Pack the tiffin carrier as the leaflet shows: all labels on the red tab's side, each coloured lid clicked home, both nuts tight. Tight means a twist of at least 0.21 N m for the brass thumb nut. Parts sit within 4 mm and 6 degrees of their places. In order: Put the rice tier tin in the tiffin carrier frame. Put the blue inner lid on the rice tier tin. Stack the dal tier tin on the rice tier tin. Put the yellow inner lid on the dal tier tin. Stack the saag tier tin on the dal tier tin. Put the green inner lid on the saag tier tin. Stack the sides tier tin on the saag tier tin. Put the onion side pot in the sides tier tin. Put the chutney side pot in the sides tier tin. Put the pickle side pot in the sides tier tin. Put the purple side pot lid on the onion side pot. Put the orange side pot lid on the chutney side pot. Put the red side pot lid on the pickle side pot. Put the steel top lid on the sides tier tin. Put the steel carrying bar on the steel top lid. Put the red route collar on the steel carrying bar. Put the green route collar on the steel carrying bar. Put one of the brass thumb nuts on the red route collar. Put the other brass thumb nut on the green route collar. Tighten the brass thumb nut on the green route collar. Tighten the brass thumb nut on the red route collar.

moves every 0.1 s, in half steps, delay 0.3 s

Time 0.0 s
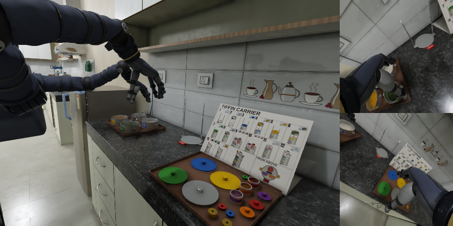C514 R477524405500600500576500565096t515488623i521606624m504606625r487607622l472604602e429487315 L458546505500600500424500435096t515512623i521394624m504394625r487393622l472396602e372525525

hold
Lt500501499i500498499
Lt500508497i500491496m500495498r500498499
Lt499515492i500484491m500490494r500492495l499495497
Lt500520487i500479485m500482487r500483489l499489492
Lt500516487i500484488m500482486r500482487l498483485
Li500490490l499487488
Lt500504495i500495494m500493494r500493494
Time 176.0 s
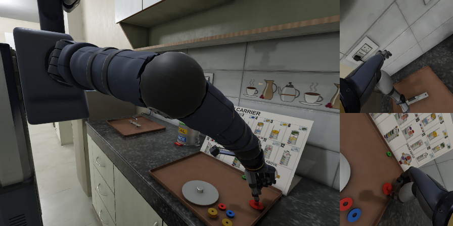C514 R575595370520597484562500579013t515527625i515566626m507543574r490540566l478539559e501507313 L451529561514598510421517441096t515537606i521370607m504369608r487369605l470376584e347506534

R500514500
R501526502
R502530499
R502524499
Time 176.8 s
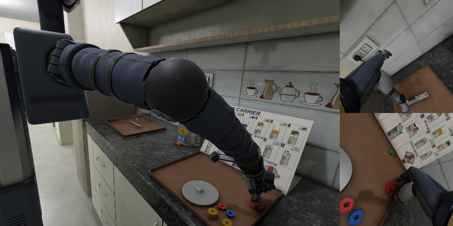C514 R575601370520597484561500579013t515527625i515566626m507543574r490540566l478539559e502509315 L451529561514598510421517441096t515537606i521370607m504369608r487369605l470376584e347506534

hold
R498500501t501506500i501493500
R498502499
Rt500506500
Rt500502499i500495499
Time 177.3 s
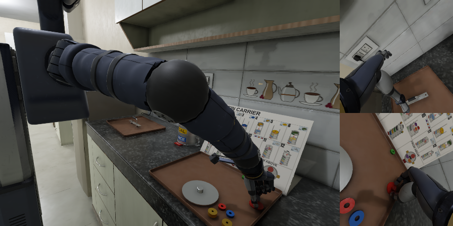C514 R575602370521597484561500579013t515527625i515566626m507543574r490540566l478539559e503509315 L451529561514598510421517441096t515537606i521370607m504369608r487369605l470376584e347506534

Rt501508498i501489497m500500499r500500499
Rt502515495i503483494m500500497r500500497l501500497
Rt502519494i504479492
Rm500500497r500500497
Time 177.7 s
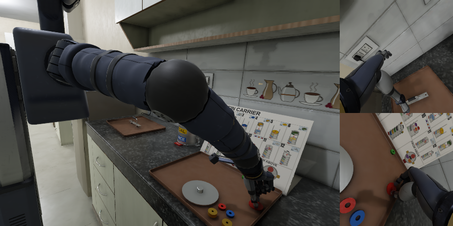C514 R575602370521597484561500579008t515531625i515563627m507543574r490540566l478539559e502509315 L451529561514598510421517441096t515537606i521370607m504369608r487369605l470376584e347506534

Rm500500497r500500497l501500498
Rm500500497l501501498
Rm500500497r500500497l500500498
Rm500500497l500500498
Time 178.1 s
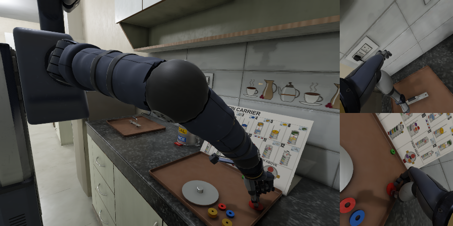C514 R575602370521597484561500579006t514532625i516562626m507544571r490540563l479539556e502509315 L451529561514598510421517441096t515537606i521370607m504369608r487369605l470376584e347506534

R498498501m500500497r500501497l500500498
R498484501
R501466502m500500497l500501498
R497442511500494500500m500501498r499501498
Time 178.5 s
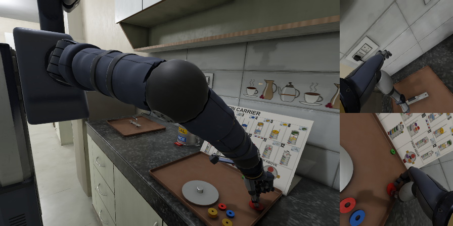C514 R575602370521597484561500579006t513532625i516562626m507544566r490540559l479539554e502509315 L451529561514598510421517441096t515537606i521370607m504369608r487369605l470376584e347506534

R492426525500490500500
R485422550500484500500
R481426574500482500500m500501499r500502499l500501500
R479432587500482500500e515490515
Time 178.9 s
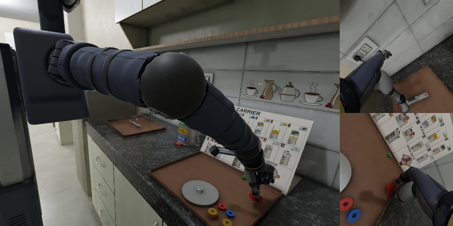C514 R574593371521597485559500581007t513532625i517562626m507544563r490541557l479540551e501507312 L451529561514598510421517441096t515537606i521370607m504369608r487369605l470376584e347506534

R478436591500482500500e521488523
R476436592500482500500
R474440592501484502500
R474442592501484502500
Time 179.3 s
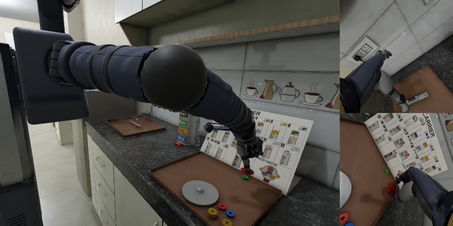C514 R571578387523596487548500588007t513532625i517562626m507545563r490543556l478541551e501504313 L451529561514598510421517441096t515537606i521370607m504369608r487369605l470376584e347506534

R475444594500484500500
R477444596500484500500
R475446596500484500500
R475448596500484500500e532484562
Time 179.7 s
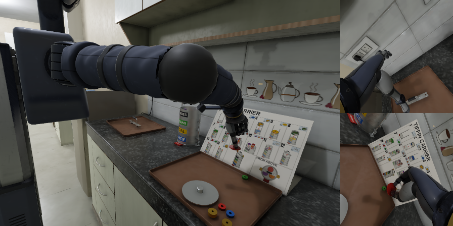C514 R565565407524597490537500593007t513532625i517562626m507546562r490543556l478541551e507503320 L451529561514598510421517441096t515537606i521370607m504369608r487369605l470376584e347506534

R473450597500484500500e532482568
R474450599500484500500e526480572
R474452599502484499500
R474454599502484499500
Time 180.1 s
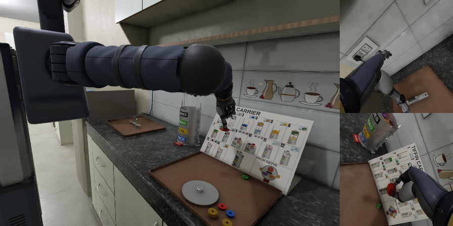C514 R560553428525597493526500597007t513532625i517562626m507546562r490543556l478541551e513501332 L451529561514598510421517441096t515537606i521370607m504369608r487369605l470376584e347506534

R474456601500484500500
R474458601500484500500
R472458601502484499500
R473464603502484499500e502478595
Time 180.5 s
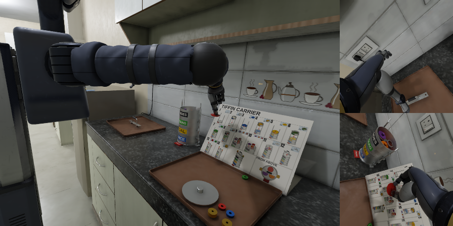C514 R555544449526597497514500599007t513532625i517562626m507546562r490543556l478541551e519497348 L451529561514598510421517441096t515537606i521370607m504369608r487369605l470376584e347506534

R473468603499484498500e496480597
R474472605499482498500e489488603
R472480606500480500500e482496607
R472490608502480499500e475502609
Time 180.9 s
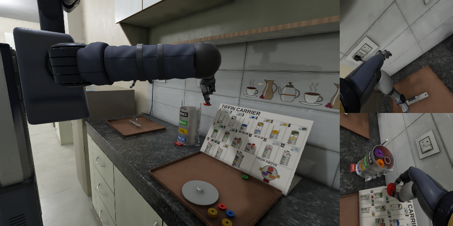C514 R549535471526597500502500600007t513532625i517562626m507546562r490543556l478541551e521494367 L451529561514598510421517441096t515537606i521370607m504369608r487369605l470376584e347506534

R472502606502480499500
R475526590502480499500
R481548572502482499500
R490570544502486499500
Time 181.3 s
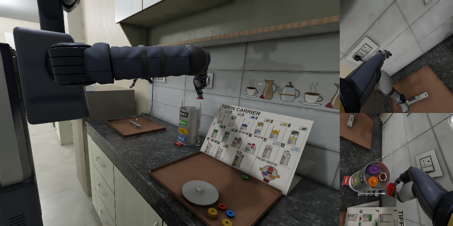C514 R543532494526597503487500599007t513532624i517562626m507546562r490543556l478541551e517492390 L451529561514598510421517441096t515537606i521370607m504369608r487369605l470376584e347506534

R496580522501490498500
R500566506
R500544500
R499522498500500500500
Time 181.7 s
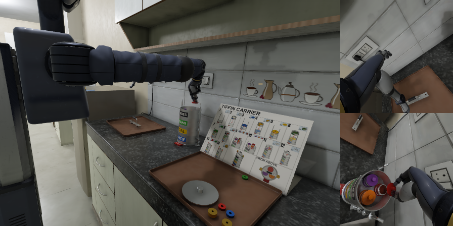C514 R540543508525597506475500597007t513532624i517562626m507546562r490543556l478541551e510499407 L451529561514598510421517441096t515537606i521370607m504369608r487369605l470376584e347506534

hold
R500500500
R500500500
R500500500
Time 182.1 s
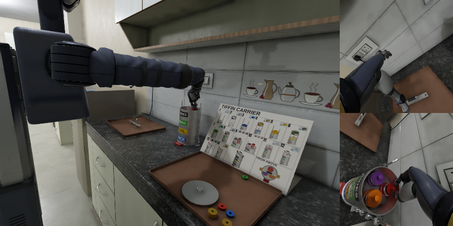C514 R540552508525596507474500597007t513532624i517562626m507546562r490543556l478541551e509505408 L451529561514598510421517441096t515537606i521370607m504369608r487369605l470376584e347506534

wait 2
R500504500
R502510499
R502512499
R500510500
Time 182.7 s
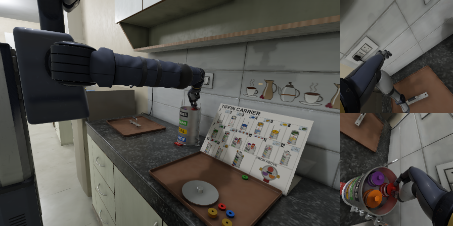C514 R540552508525596507474500597007t513532624i517562626m507546562r490543556l478541551e509505408 L451529561514598510421517441096t515537606i521370607m504369608r487369605l470376584e347506534

R500508500
hold
hold
hold
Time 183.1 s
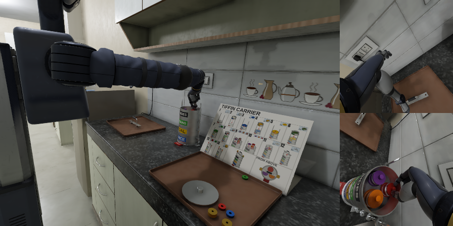C514 R540554508525596507474500597007t513532624i517562626m507546562r490543556l478541551e509506409 L451529561514598510421517441096t515537606i521370607m504369608r487369605l470376584e347506534

R499508498e502496499
R499514498
R499518498
R502522499
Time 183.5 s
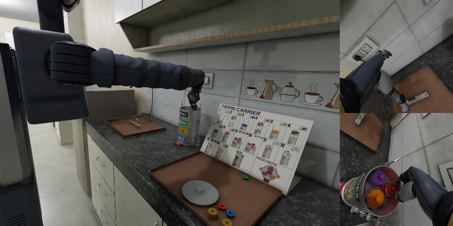C514 R540554508526596507474500597007t513532625i517562626m507546562r490543556l478541551e509506409 L451529561514598510421517441096t515537606i521370607m504369608r487369605l470376584e347506534

R502522499
hold
hold
hold
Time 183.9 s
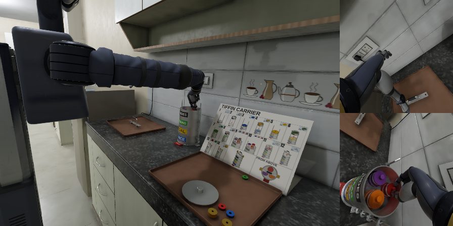C514 R540554509526596508474499597007t512531624i516562626m507546562r490543556l478541551e509506408 L451529560514598510421518441096t515537606i521370607m504369608r487369605l470376584e347506534

R501514498t504514496i502485495
R501508498t501505499i500495499
R502504499t500499500i500501500
R502498499t500497500i500502500
R502486499t500496500i500503500
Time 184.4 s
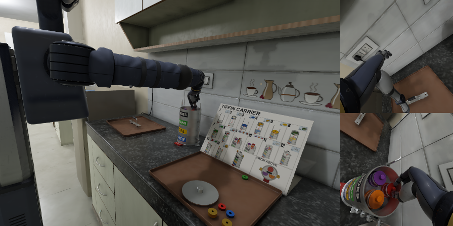C514 R540554508526596508474499597008t512531624i516562626m507546562r490543556l478541551e509506408 L451529560514598510421518441096t515537606i521370607m504369608r487369605l470376584e347506534

R500472500t500496500i500504500
R500452500t501498500m500499504r500498504l500499502
R499436498t502500500i499501499m500499506r500499503l501498505
R499430498t502501500m500500506r500498507l500499504
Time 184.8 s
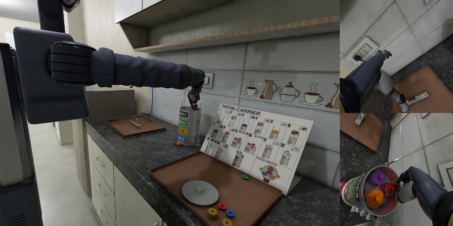C514 R540553508525596507474500597012t512528625i516565626m507546562r490543556l478541551e509505408 L451529561514598510421517441096t515537606i521370607m504369608r487369605l470376584e347506534

R500434500t502501500m500500503r500500504
R500450500m499500502r500500504l500500502
R500468500i500499500m499500502r500500502e497478505
R500484500r500500502e498484501
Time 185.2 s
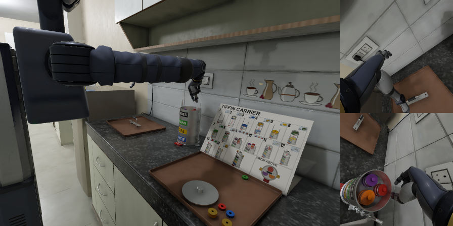C514 R540540508526596507474500597014t514527625i515566625m507545568r490541561l478540555e509500408 L451529561514598510421517441096t515537606i521370607m504369608r487369605l470376584e347506534

Rm500500502l500500502
Rm500500502r500499501
Rm500500502r500499501
Rm500499503l501500501
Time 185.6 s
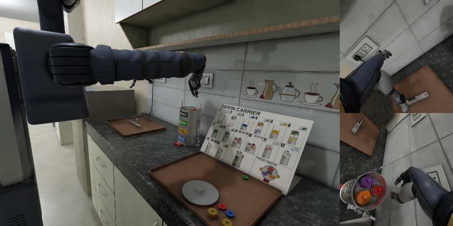C514 R540534508525596507474500597013t515527625i515566626m506544570r490541564l478540557e509495409 L451529561514598510421517441096t515537606i521370607m504369608r487369605l470376584e347506534

Rt500496501i500506501m500499506
Rt500484502i501517502m499505524
Rt500471501i504529501m498528544
Rt501467498i506531498m498552544
Rt501476496i506522496m501549525r500500501l500499500
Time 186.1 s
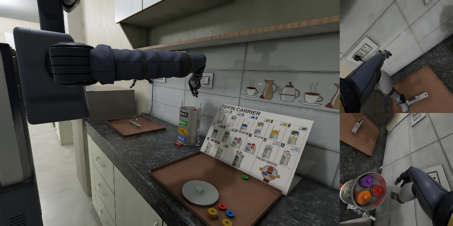C514 R540534508525596507474500597014t515527625i515567626m506543575r490540565l479540559e509495409 L451529561514598510421517441096t515537606i521370607m504369608r487369605l470376584e347506534

Ri505510498m502536507
Ri503503499m502517500
hold
hold
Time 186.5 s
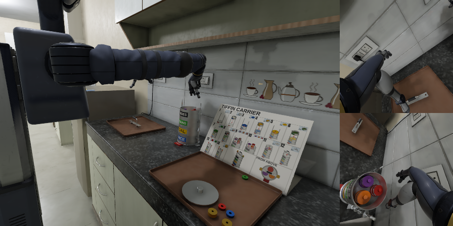C514 R540534508525596507474500597088t515493624i521603625m504589625r490540566l479539559e509495409 L451529561514598510421517441096t515537606i521370607m504369608r487369605l470376584e347506534

Rm500501500
hold
hold
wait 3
R500484492501502502500t500506501i500496501m500497500
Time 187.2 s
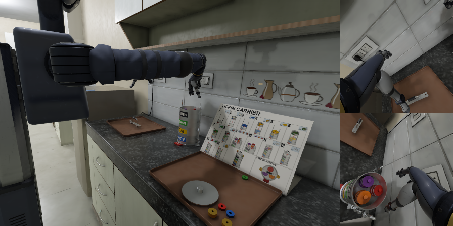C514 R540534508525596507474500597096t515488623i524606624m506606625r490540566l479539559e509495409 L451529561514598510421517441096t515537606i521370607m504369608r487369605l470376584e347506534

R500472479501506502500t500516501i500486501m500489500
R498472449499512504500t499516501i500486501m500488500
R494484419500516506500t499513500i500489500m500488500
R495500400500516508500t500514500i500489500m500488500
R494518391500516508500t500515500i500489500m500488500e536500384
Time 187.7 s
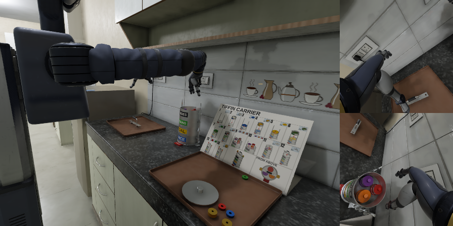C514 R540530506525597506477499597083t515499624i524595626m506599625r490540566l479539559e510493407 L451529561514598510421517441096t515537606i521370607m504369608r487369605l470376584e347506534

R494532391500516508500t500514500i500489500m500488500
R493534394500514506500i500488500m500488500
R492540396500514506500t500502500i500495500m500489500
R494542398500514506500t500501500i500495500m500495500
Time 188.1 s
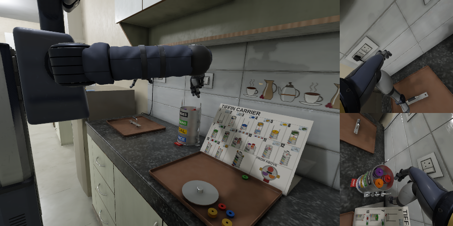C514 R538531484521598504489498599051t515516624i524581626m506584625r490540566l479539559e519493385 L451529560514598510421517441096t515537606i521370607m504369608r487369605l470376584e347506534

R494546396498512507500t500499500m500500499
R494548398498512507500t501506499i500494499m500498499r500500499
R495548400500512506500t500501500i500498500m500498500e481516402
R495550400500512506500t500507499i500496499m500495500r500500498l500501499e473514406
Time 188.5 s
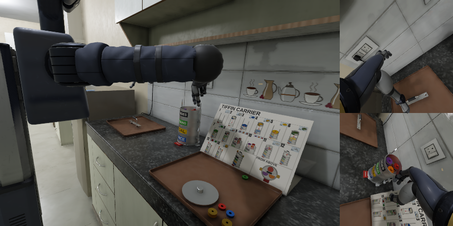C514 R537540462517598503500497600036t515521624i524573626m506572625r490540566l479539559e521496361 L451529561514598510421517441096t515537606i521370607m504369608r487369605l470376584e347506534

R493550402500512506500t500498500i500502500m500500501r500500501l500500501e470510409
R493554402500512506500r500500501l500500501
R494552404500512506500t500497501
R494556404500512506500
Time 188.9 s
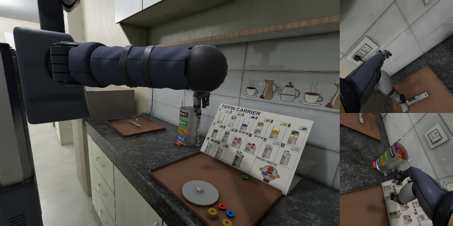C514 R535550441513599501509498600028t515526624i524568625m506570625r490540565l478539559e517500340 L451529561514598510421517441096t515537606i521370607m504369608r487369605l470376584e347506534

R494558404500512506500
R494560406500512506500
R495560408499512504500
R495564410499512504500
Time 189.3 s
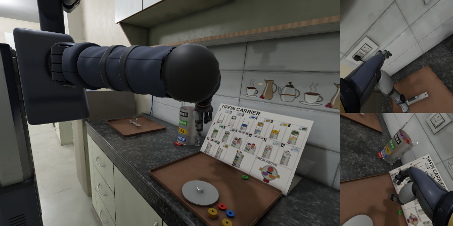C514 R533562420509600501518498598033t515523625i524571625m506571626r490540566l478539560e508503322 L451529561514598510421517441096t515537606i521370607m504369608r487369605l470376584e347506534

R493568410500514506500
R495570414500514506500
R495572424500514506500
R497570438499512504500
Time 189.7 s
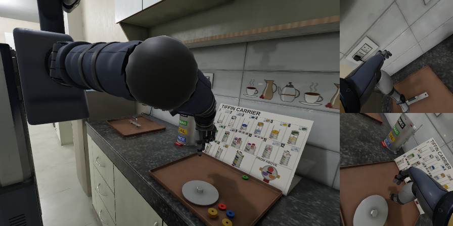C514 R532575400505600500527499596033t515523625i524571625m506571626r490540566l478539560e497503308 L451529561514598510421517441096t515537606i521370607m504369608r487369605l470376584e347506534

R499554459501510504500
R500536479501506502500
R500520492
R499508498500502500500
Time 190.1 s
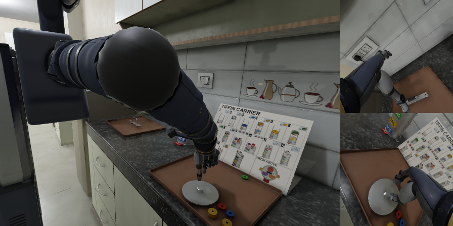C514 R531590385501600500536500593033t515523625i524571625m506571626r490540566l478539560e491502302 L451529561514598510421517441096t515537606i521370607m504369608r487369605l470376584e347506534

hold
hold
hold
R499516498
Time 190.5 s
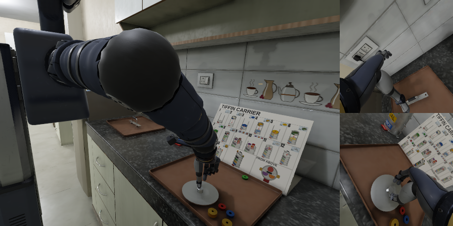C514 R531594383500600500538500592033t515523625i524571625m506571626r490540566l478539560e491502302 L451529561514598510421517441096t515537606i521370607m504369608r487369605l470376584e347506534

R499532498
R499536498
R499528498
R500516500
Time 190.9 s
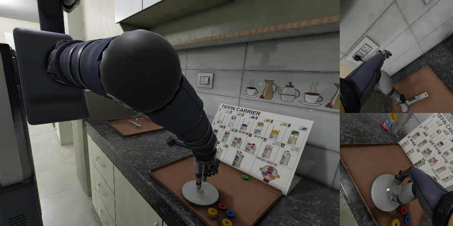C514 R531596383500600500538500592033t515523625i524571625m506571626r490540566l478539560e491503303 L451529561514598510421517441096t515537606i521370607m504369608r487369605l470376584e347506534

R500506500
hold
hold
hold
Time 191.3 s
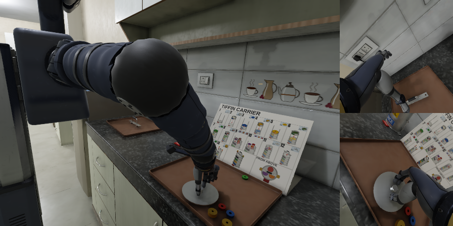C514 R531601383500600500538500592033t515523625i524571625m506571626r490540566l478539560e494504305 L451529561514598510421517441096t515537606i521370607m504369608r487369605l470376584e347506534

R500502500t500506500i500496500m500495500
R501502502
Rt500506500i500496500m500494500
Rt500505500i500496500m500494500
Rt500505500i500496500m500494500
Rt500505500i500495500m500494500
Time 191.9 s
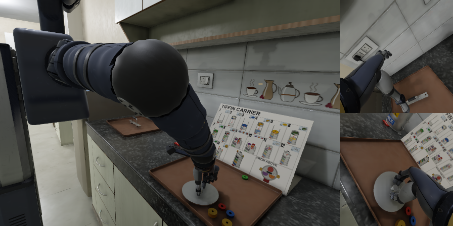C514 R531602383500600500538500592026t515527625i524568625m506568626r490540566l478539560e494504305 L451529561514598510421517441096t515537606i521370607m504369608r487369605l470376584e347506534

Rt500500499i500495500m500499499
Rt500500499i500495500
Ri500495500
Rt501511498i499498499m500495499r500500499l501500499
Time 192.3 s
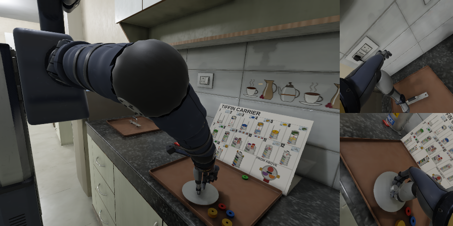C514 R531601383500600500538500592017t515530625i524563625m506562626r490540566l478539560e494504305 L451529561514598510421517441096t515537606i521370607m504369608r487369605l470376584e347506534

Rt501519495i499496498m500491497r500500497l501500497
Rt501517495m500492497
R502498499t501517494i499493497m499491496r500500497l501500497
R500484500m499490496r500500497l501501497
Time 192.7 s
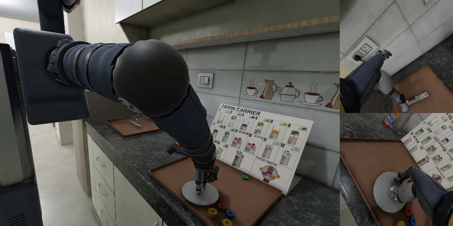C514 R531602383500600500538500592016t515530625i524559626m506562625r490540566l479539560e494504305 L451529561514598510421517441096t515537606i521370607m504369608r487369605l470376584e347506534

R500464500i498492497r500500497
R500436508t501517495r500500497l500500498
R499416519500498500500r500500497l500500498
R499408540t501520493i499491497m500489495l500500498
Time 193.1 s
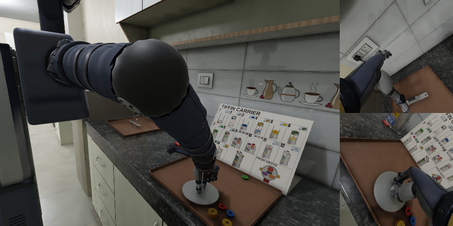C514 R531601383500600500539500592014t516532624i524560625m506561625r490540562l479539556e493504305 L451529561514598510421517441096t515537606i521370607m504369608r487369605l470376584e347506534

R500410560498496501500t501522492i499490497m500488495r500501498l500501498
R503418576
R502424582501498502500r499501498l500501499
R501430585500498500500m500487494r499501499l500501499e547504543
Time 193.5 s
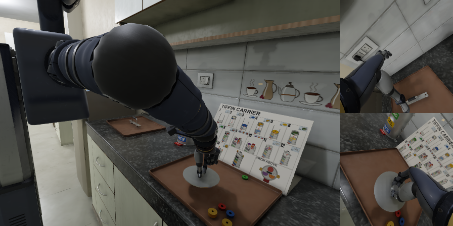C514 R531585387501600500538499593013t516532624i524560625m506561625r491540559l479540553e490501302 L451529560514598510421517441096t515537606i521370607m504369608r487369605l470376584e347506534

R500432587500496500500e553498554
R501434591e555494561
R501438593502498499500t502522492r500502499
R502440595502498499500
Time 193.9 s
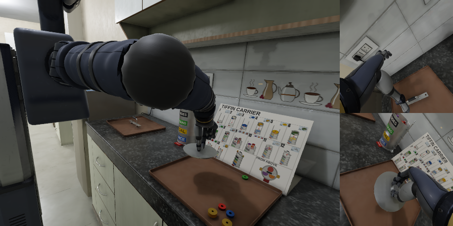C514 R531568404500600500536500593013t515533624i524559625m506561626r490541557l479541551e497503308 L451529561514598510421517441096t515537606i521370607m504369608r487369605l470376584e347506534

R502442595500498500500
R502444595500498500500
R502444595500496500500
R500446598
